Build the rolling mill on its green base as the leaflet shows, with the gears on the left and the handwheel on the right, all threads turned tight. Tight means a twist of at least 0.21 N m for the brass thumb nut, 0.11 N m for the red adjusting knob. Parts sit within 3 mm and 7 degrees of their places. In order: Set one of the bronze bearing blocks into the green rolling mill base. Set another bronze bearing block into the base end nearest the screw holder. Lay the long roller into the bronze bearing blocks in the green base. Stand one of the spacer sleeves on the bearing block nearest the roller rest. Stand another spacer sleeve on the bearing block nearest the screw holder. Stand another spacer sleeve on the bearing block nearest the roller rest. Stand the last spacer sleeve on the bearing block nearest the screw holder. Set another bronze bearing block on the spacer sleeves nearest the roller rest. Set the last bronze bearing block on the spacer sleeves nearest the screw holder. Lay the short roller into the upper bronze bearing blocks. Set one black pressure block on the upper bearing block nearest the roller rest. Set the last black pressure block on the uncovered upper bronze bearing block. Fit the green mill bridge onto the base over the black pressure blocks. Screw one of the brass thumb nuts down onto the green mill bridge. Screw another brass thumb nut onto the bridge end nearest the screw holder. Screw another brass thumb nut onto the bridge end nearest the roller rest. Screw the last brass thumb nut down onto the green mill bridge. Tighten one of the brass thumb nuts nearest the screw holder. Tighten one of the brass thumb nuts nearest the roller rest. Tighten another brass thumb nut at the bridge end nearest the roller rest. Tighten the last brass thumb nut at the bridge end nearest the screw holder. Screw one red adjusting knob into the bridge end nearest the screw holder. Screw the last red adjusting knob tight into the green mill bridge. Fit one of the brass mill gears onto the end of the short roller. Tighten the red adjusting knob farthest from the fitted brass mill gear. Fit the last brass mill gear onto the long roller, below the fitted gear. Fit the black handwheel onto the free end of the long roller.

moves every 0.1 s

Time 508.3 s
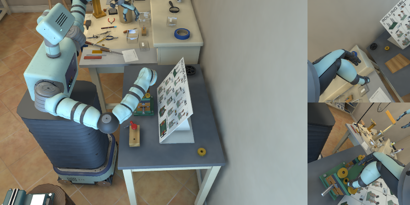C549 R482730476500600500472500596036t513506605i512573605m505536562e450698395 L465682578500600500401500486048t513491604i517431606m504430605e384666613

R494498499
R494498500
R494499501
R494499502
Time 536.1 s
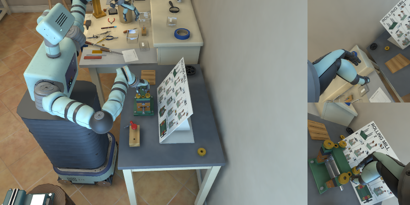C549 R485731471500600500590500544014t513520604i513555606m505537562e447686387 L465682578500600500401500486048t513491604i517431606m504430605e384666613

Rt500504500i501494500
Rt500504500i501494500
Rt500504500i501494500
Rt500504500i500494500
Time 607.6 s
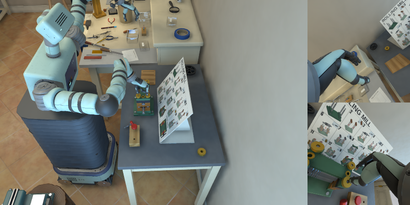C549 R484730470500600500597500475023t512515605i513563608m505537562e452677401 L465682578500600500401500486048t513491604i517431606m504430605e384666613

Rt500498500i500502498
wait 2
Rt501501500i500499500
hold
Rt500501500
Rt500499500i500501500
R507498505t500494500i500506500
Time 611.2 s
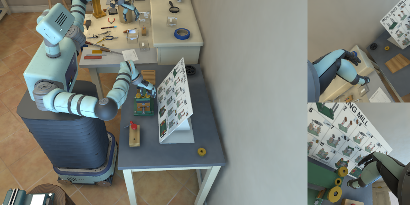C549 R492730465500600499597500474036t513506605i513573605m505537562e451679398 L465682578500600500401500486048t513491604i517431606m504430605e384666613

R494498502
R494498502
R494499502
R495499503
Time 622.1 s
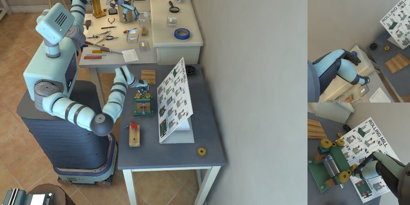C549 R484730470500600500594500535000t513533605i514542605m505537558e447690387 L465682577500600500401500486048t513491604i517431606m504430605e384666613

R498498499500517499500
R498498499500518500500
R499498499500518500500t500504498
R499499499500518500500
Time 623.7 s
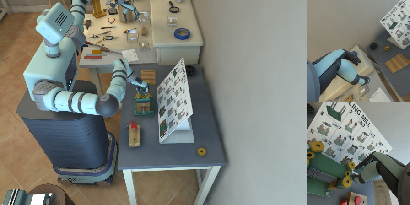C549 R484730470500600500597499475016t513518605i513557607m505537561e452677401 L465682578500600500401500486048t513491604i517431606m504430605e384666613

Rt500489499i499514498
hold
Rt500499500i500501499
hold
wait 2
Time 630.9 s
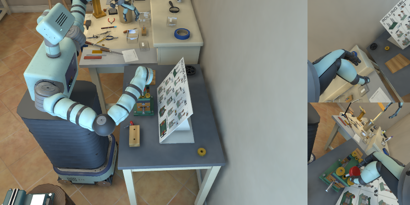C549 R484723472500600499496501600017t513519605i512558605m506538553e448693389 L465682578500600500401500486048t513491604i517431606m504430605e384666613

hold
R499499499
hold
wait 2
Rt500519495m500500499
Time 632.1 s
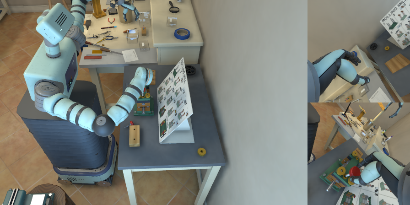C549 R484724471500600499497501600017t512519604i512558605m506538552e448693389 L465682578500600500401500486048t513491604i517431606m504430605e384666613

R499499499500499501500
R500500499500499502500
R500501499
hold
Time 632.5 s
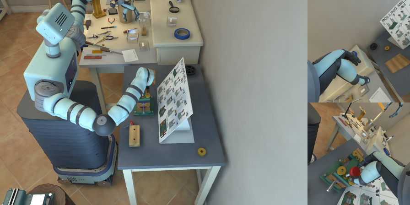C549 R484724471498600499496501600017t512519604i512558605m506538552e448694389 L465682578500600500401500486048t513491604i517431606m504430605e384666613

R498500499
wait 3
R499499499
hold
R499500499
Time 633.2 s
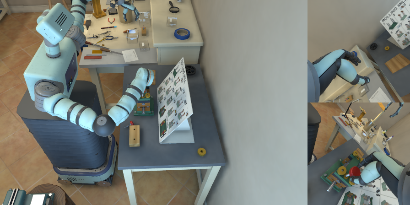C549 R484725471499600499496501600017t512519604i512558605m506538552e448694389 L465682578500600500401500486048t513491604i517431606m504430605e384666613

R499500499
R499500499
R498501499
hold
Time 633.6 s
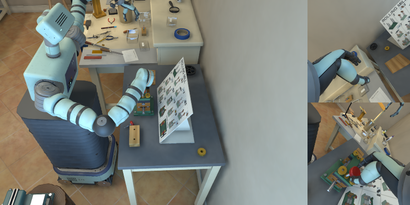C549 R484726471499600499496501600017t512519604i512558605m506538552e448694389 L465682578500600500401500486048t513491604i517431606m504430605e384666613

R499500499
hold
R499499499
hold
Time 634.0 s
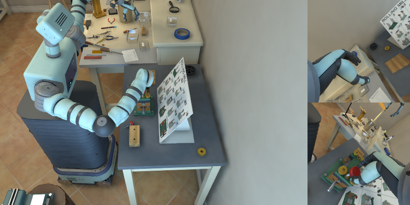C549 R484726471499600499496501600017t512519604i512558605m506538552e448695389 L465682578500600500401500486048t513491604i517431606m504430605e384666613

hold
hold
R499500499t501517496i503483495
R499502499t501515496i503484495
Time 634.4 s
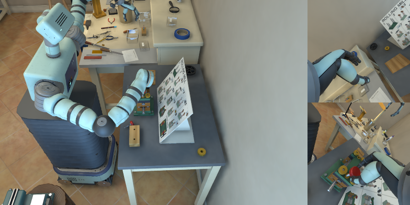C549 R484727471499600499496501600017t512519605i512559605m506538552e448695389 L465682578500600500401500486048t513491604i517431606m504430605e384666613

R499503499t501514497i503485496
R498503499t500513497i502486496
R498503499i502487497
R499502499500504500500t500512497i501488497
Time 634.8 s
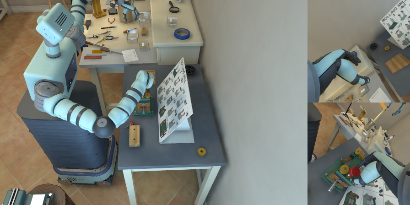C549 R484729471498600499497501600017t511518604i513559606m506538552e448696389 L465682578500600500401500486048t513491604i517431606m504430605e384666613

R500500499499524500500t501512497
R499499499499544500500
R499500499500552500500t502511498
R500500499501554500500
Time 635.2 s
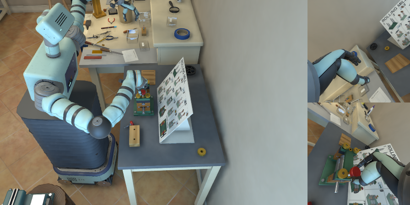C549 R484729471497600499558502581018t511518604i513559605m506538552e445690384 L465682578500600500401500486048t513491604i517431606m504430605e384666613

R500499499501555500500t503511498i502488497
R500499499500551499500
R499499499500532499500
hold
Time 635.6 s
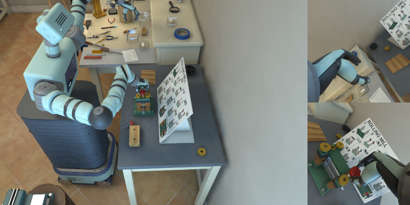C549 R485729471498600501594501535018t511518604i513558605m506538552e447681389 L465682578500600500401500486048t513491604i517431606m504430605e384666613

R499499499
hold
R500499501500500499500t502509499i501492498
R504500510499500498500t500503500i500497500
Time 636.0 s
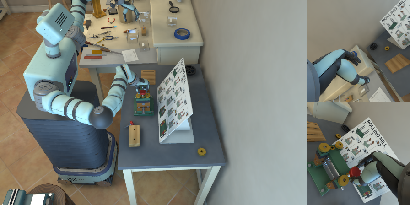C549 R485729472499600501594501535019t511516605i514557605m506538552e447681389 L465682577500600500401500486048t513491604i517431606m504430605e384666613

R509502517498500498500t500501500i500501500
R517502516t501502499i500504500
R523500509t499504499i500505500
R523500497t497505499i500504500
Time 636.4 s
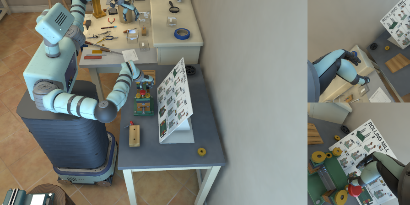C549 R492730478500600499594501534024t517513604i514560605m506538552e451682397 L465682578500600500401500486048t513491604i517431606m504430605e384666613

R519499487t495499500i500507501m500500502
R509498481t494490500i500512500m500499505
R499498480t494487500i499510500
R488498485t496486500m500500505
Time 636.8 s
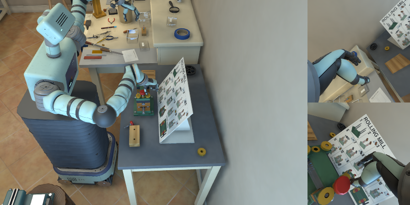C549 R496730471500600500594500534031t510510604i513571605m506537557e449683393 L465682577500600500401500486048t513491604i517431606m504430605e384666613

R482498492t499486499m500500505
R481499502t502490499m500500505
R484499510t503495499
R493499515t503501500
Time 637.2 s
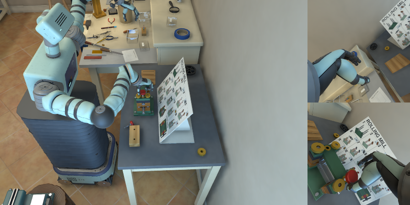C549 R489730472501600500594500535043t510499604i513572605m506537562e448682391 L465682578500600500401500486048t513491604i517431606m504430605e384666613

R501499517t503506501
R509498513t502508501
R516498506t502510501
R518499497t499512501
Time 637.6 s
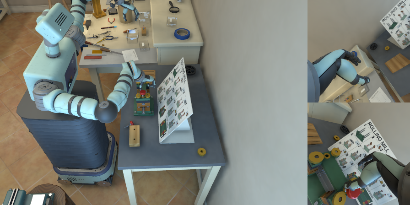C549 R493730478500600499594500534041t519501604i513572605m506537562e451682397 L465682578500600500401500486048t513491604i517431606m504430605e384666613

R516499488t496512501
R508499480t491508500
R498499478t490502500
R488499482t491496499
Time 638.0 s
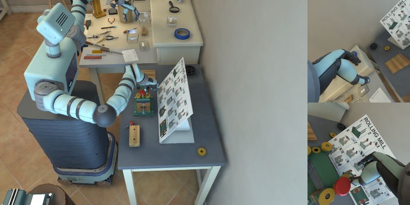C549 R496730472500600499594500534026t514516604i513572605m506537562e449683393 L465682578500600500401500486048t513491604i517431606m504430605e384666613

R482499490t495492500
R481498501t499492500
R484498510t501492500
R492499517t505494500
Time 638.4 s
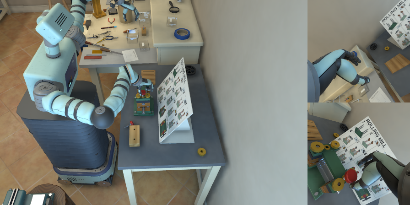C549 R489730472500600500594500535039t505504604i513572605m506537562e448682391 L465682577500600500401500486048t513491604i517431606m504430605e384666613

R501499519t507497500
R510498515t509503501
R517498509t507507501 L500499500
R520499498t502509500
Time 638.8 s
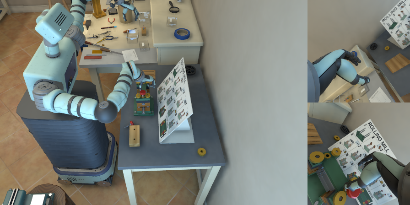C549 R493730478500600499594500535042t519500604i513572605m506537562e451683397 L465682578500600500401500486048t513491604i517431606m504430605e384666613

R517499488t498510500
R508498480t493508500
R498498478t491503500
R489499482t490496500
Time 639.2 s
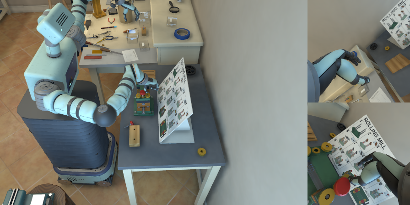C549 R496730471500600500594500534026t515517604i513572605m506537562e449683393 L465682577500600500401500486048t513491604i517431606m504430605e384666613

R482499490t492491500
R480499501t496488501
R483499510t500488501
R491499517t504491501
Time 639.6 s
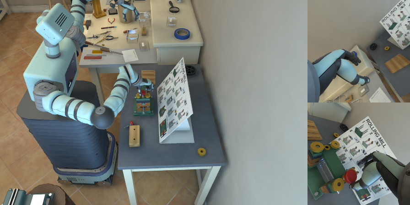C549 R489730472500600500594500535039t505503604i513572605m506537562e448682391 L465682577500600500401500486048t513491604i517431606m504430605e384666613

R500499519t507496500
R510499514t508501501
R517498508t507506501
R519498498t502509501
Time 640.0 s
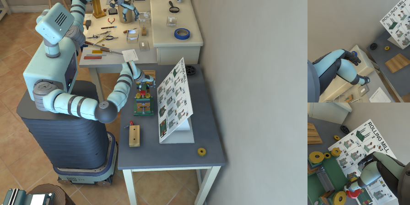C549 R492730478500600499594500535047t517496604i513572605m506537562e451683397 L465682578500600500401500486048t513491604i517431606m504430605e384666613

R516499488t498511501
R509499480t494510500
R501499478t490507500
R498499483t488499500
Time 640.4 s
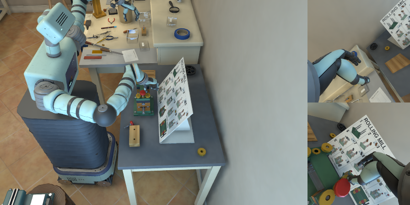C549 R496730473500600500594500534027t521515604i513572605m506537562e450683393 L465682578500600500401500486048t513491604i517431606m504430605e384666613

Rt489493500
R497499499t491491500
Rt494493500
Rt499495500
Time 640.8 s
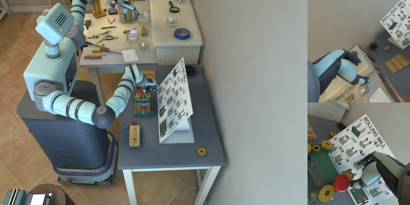C549 R496730471500600499594500535035t508507604i513572605m506537562e449683392 L465682578500600500401500486048t513491604i517431606m504430605e384666613

Rt502496500
R500499499t504496500
hold
Rt505497501
hold
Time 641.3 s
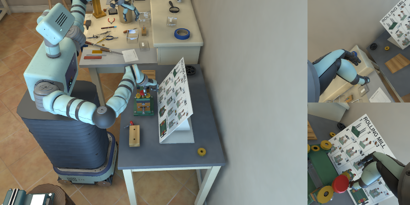C549 R496730471500600499594500535037t509505604i513572605m506537562e449684392 L465682577500600500401500486048t513491604i517431606m504430605e384666613

Rt505498501
Rt506498500
R497499499
R495499498t507498500
R493499498
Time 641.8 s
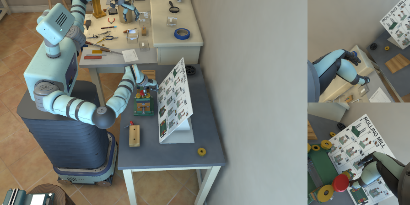C549 R496730470500600499594500535035t510507605i513572605m506537562e449683392 L465682577500600500401500486048t513491604i517431606m504430605e384666613

R493499498t507497500
R493499498t508496500
R492499499
R492499500
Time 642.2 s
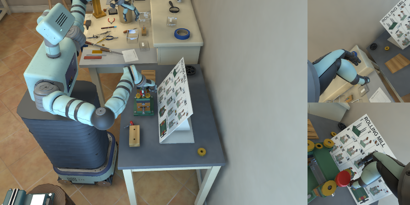C549 R494730469500600499594500535036t511506605i513572605m506537562e448683390 L465682577500600500401500486048t513491604i517431606m504430605e384666613

R492499501t508497500
R492498503t509498500
R493498503
R494498504t508502500
